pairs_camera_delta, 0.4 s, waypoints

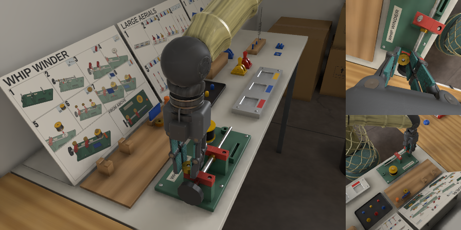R 33 102 640, 5 84 55, 91 19 -37, 26. Camera 537, -5 -84 -55

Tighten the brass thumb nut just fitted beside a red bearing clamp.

position x=+0 y=-1 z=+0 rotation rx=+0.0 ry=+0.9 rz=+0.6 grip=+10
